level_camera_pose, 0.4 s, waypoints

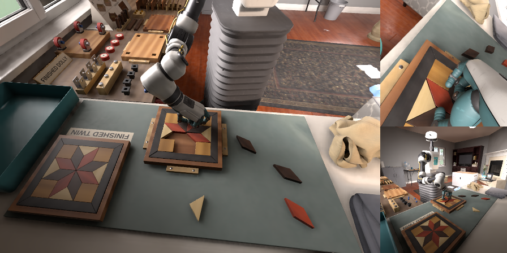R 17 507 430, 1 100 2, 99 -1 -12, 23, tips 16 21 107, 16 74 108, 6 44 68, -10 42 58, -22 41 52. Base. Camera 538, 1 77 64, 100 -1 0
R504627358501600502599499488023t500500500i500500500m500500500r500500500l500500500 B500500500

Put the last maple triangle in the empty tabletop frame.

R495623357500600501597500477023i500499499m500500506r500498506l502497505
